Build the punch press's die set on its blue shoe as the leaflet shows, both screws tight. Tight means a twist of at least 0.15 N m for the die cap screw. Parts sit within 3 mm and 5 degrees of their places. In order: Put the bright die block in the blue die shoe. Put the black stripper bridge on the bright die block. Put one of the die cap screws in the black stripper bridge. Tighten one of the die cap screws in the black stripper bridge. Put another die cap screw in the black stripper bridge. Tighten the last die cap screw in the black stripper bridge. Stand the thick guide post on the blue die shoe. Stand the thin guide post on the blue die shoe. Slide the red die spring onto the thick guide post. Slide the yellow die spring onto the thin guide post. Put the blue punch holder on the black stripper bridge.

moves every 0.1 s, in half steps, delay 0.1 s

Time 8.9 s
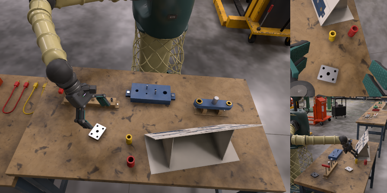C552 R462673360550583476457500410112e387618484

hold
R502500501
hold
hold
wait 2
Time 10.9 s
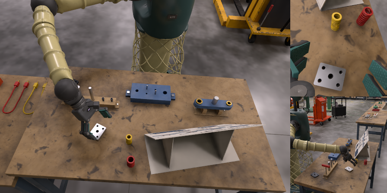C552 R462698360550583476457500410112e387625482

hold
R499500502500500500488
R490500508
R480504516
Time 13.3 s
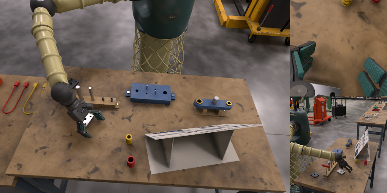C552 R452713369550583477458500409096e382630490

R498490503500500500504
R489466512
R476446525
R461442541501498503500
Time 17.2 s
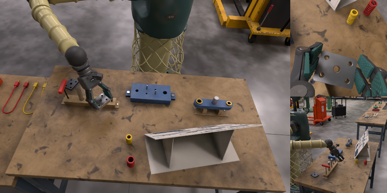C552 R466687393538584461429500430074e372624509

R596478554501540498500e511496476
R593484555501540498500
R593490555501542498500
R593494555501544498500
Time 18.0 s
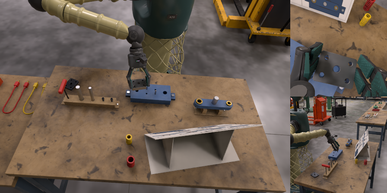C552 R509683417507584446401500488074e394616475

R560530533500524500500
R531524518503514499500
R511510509
R504498505
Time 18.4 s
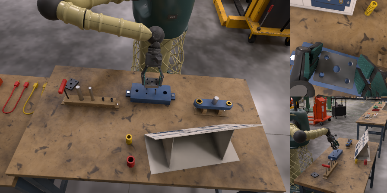C552 R521688423498584445400500505074e405616464

hold
hold
R501516498
R501534496499502502500
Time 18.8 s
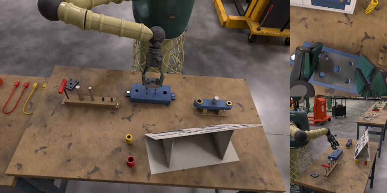C552 R521688423498584446400500504074e405616463

R499534497
R500524500
R501524503
R501528503e499522497
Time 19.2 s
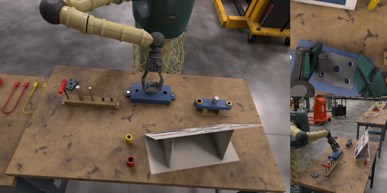C552 R521696422497584445400500505074e406619462

R503532499
R502526501
R502512501
hold
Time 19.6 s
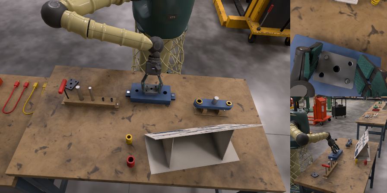C552 R521703422497584445400500505074e407623461

hold
R503500499500500500516
hold
R502500501
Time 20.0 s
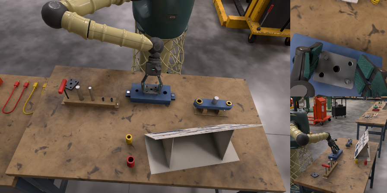C552 R521703422497583445400499505083e407623460

hold
hold
hold
hold
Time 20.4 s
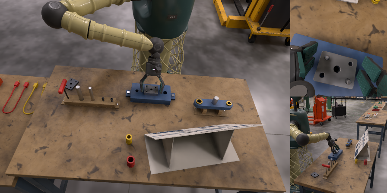C552 R521703422497583445400499505090e407623461

R497468501
R487438501
R454434508501504498500
R417446510501508498492
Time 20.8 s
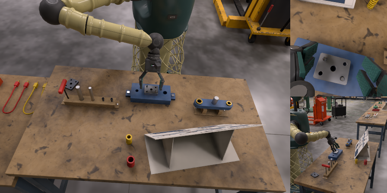C552 R516693423496584445400500506090e401618467

R394466511500510500500
R387482511502510501500e413516606
R387492514502510501500
R386496513502512501500
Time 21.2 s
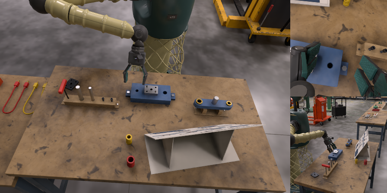C552 R492688426493584446401500513082e382621490

R386500513502512501500
R385504515500510500500
R385508515500510500500
R387510514502512501500
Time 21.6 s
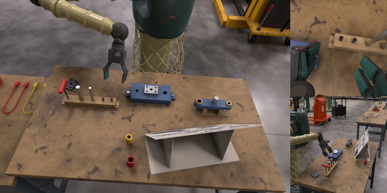C552 R466689429489584448402500521082e369627518

R389512513502512501500
R387516511501510503500
R385518515499510502500
R389520515500510500500e488524605
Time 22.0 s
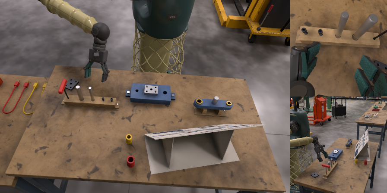C552 R441692432485585449404500529082e363636544

R390524514502512501500
R394526511502510501500
R397532511500510500500
R402538514500510500500
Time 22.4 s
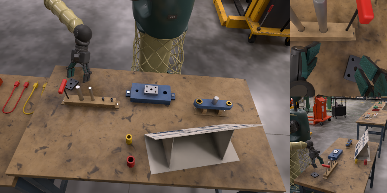C552 R417698435481585452407500536082e363640563

R428538510500508500500
R459534504
R483520501
hold
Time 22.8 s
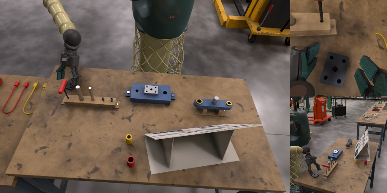C552 R405706436480586452408500539082e363642570

hold
hold
hold
hold
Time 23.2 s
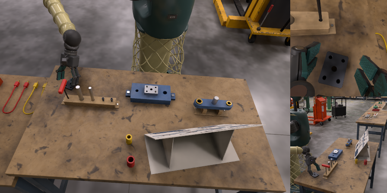C552 R406706437480585452408500539082e363642570

R501500498
hold
hold
hold
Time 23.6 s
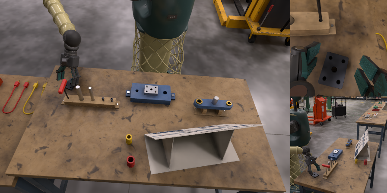C552 R406706436480585452408500539082e363642570

R502514504500502500496
R504528505
R505528503
R503520502
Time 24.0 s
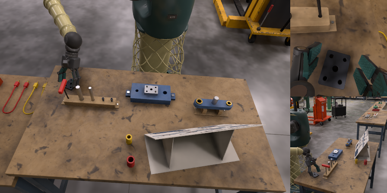C552 R406710437479585452408500540078e363641569

R502510501
hold
hold
R500500500499500502460
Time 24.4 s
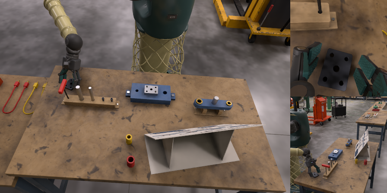C552 R406712437479585452408500540078e363641569

R500500500499500502460
R502498501500500500460
R502498501500500500460
R502498501500500500490
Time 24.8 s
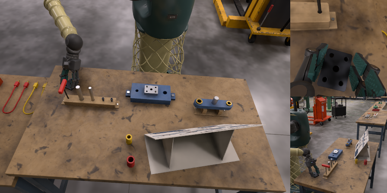C552 R406712437479585452408500540056e363641569

R502498501500500500490
R502498501500500500490
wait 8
R520474499500492500500
R541450496500482500500
R569442493502470501500
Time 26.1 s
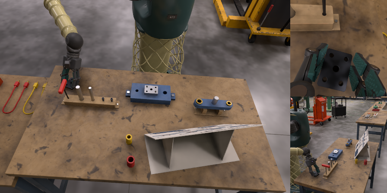C552 R410707437482585451406500534056e363641569

R593446490500458500500
R609452488500450500500
R610460489500448500500
R612462490500448500500
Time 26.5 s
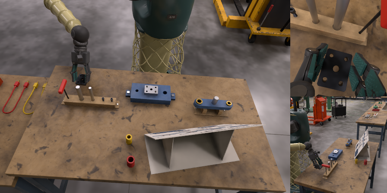C552 R432697434500586448400499499056e363640561

R610466489498448499500
R613470489498446499500
R611472487501446498500
R611474487501448498500
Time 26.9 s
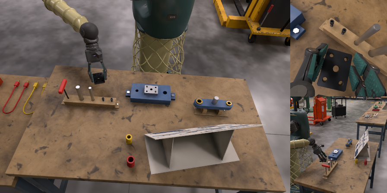C552 R456691431520586452408499460056e363636547

R615474490498446499500
R615476490498446499500
R615476490501446498500
R615480490501446498500
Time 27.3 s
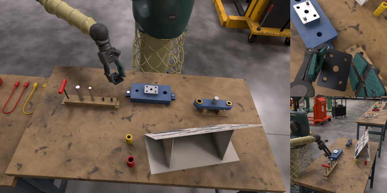C552 R481686429538586464431500427056e367629525

R613484489500446500500e539472387
R615486490500446500500
R615488490498446499500
R610494489498448499500
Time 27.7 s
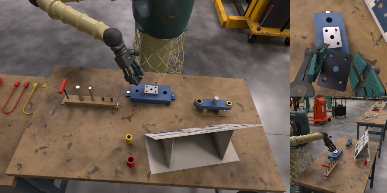C552 R506684426549586483467500406056e377622500

R602502491500452500500
R578514494500464500500
R551520495498478499500
R523512498499488497500
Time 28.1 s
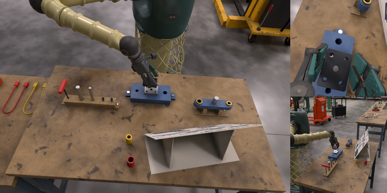C552 R523687424552586497494500400056e388620482

hold
R500498500500500500500
hold
R502500501
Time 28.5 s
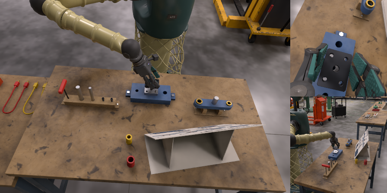C552 R524687424552585498496500400056e389620481

R502518501
R501536503499500502500
R499536502
R499528502
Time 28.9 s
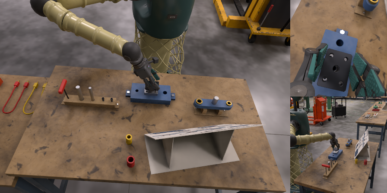C552 R524694424552586498496500400056e389622480

R499524502
R500520500
R500512500
R501502498
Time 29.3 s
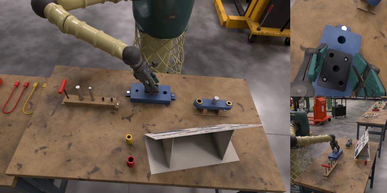C552 R523698425552586498496500400056e389623480

hold
hold
R503502499500500500516
hold
hold
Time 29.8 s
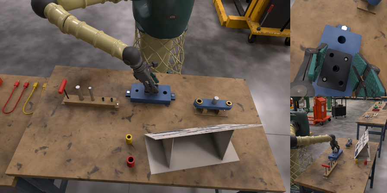C552 R524698425552586498496500400065e390623479

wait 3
R500500500
hold
hold
R491472499501500503500e494496508
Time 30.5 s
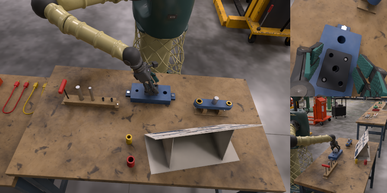C552 R524698425552586498496500400072e390623479

R476448493500500507472e490486515
R441452480500500519500e487480520
R410472469501500527500
R393490463501500532500
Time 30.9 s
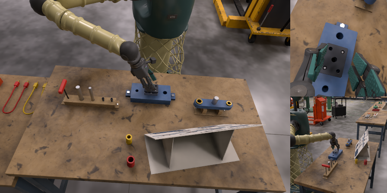C552 R514690422543590498496500400043e386620484

R388500462501500534500
R388508462501500534500
R390512463501500534500
R393520465501500534500
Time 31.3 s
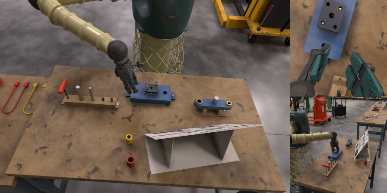C552 R489690413521598499496500400044e384617488

R402528466501500532500e500502500
R426532475501500524500e502508497
R452534485501500517500e503506495
R478520493e503502495
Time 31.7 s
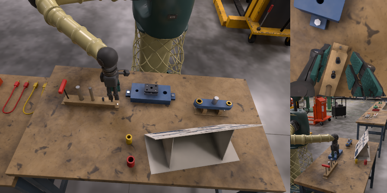C552 R470697407502600500496500400044e384618489

R497504498e503500495
Re502500497
hold
R502502501499500502486
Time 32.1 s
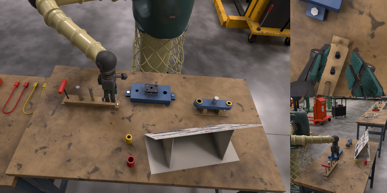C552 R469698407500600500496500400044e384618488

R501512503
R499522504
R501522503
R502518501
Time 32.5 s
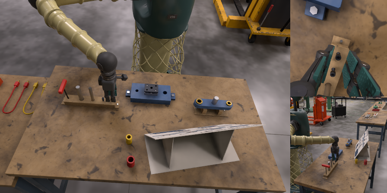C552 R469701407499600500496500400030e384619488

R502510501
hold
hold
R500498500500500500470
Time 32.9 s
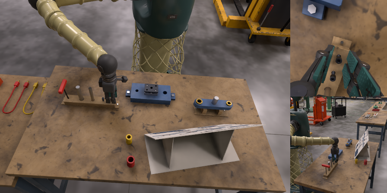C552 R469703407499600500496500400030e384619488

hold
hold
hold
hold
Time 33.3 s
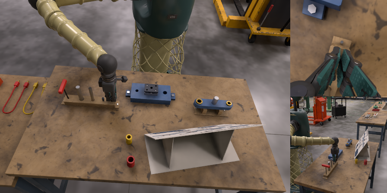C552 R469703407499600500496500400006e384619488

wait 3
R502476501
R504452501500496500500
R520442506500472500500
R539446514502442501500
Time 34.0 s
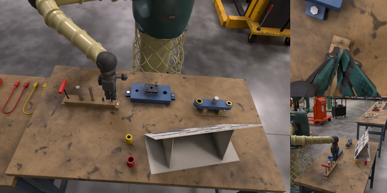C552 R469697407499600500500500400006e384616488

R552454515502422501500e516486479
R558464517500412500500e517490478
R557472519500408500500e518490476
R557474519500408500500
